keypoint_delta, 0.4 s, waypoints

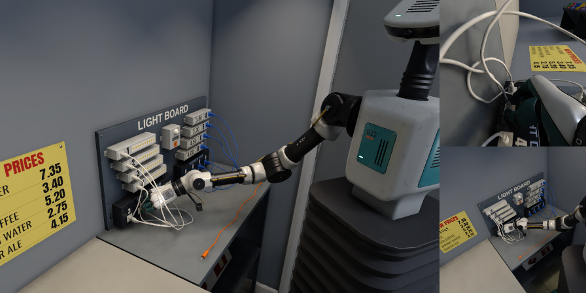R -244 656 927, -74 63 23, -44 -19 -88, 3, tips 16 34 124, 16 61 125, 7 44 71, -10 40 64, -21 39 57. Base. Camera 701, 2 38 93, 100 -6 0

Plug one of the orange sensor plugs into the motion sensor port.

R537470482505502509496498490t498492500i499505500m500500503r500500503l500500502 B500500500
